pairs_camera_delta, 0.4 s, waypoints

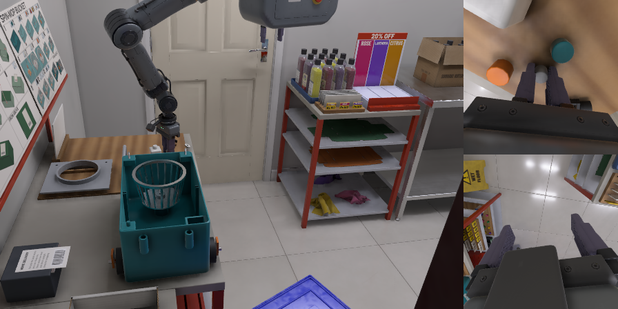R 200 -579 2025, -4 88 48, 86 -22 47, 94. L -253 -15 1618, -4 88 48, -65 -39 65, 21. Base. Camera 795, 4 -88 -48

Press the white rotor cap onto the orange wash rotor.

R: position x=+0 y=+0 z=+0 | L: position x=+3 y=-21 z=-22 rotation rx=+0.1 ry=-1.7 rz=-0.9 grip=-11 | base forward=+0 left=+0 turn_left=+0.0
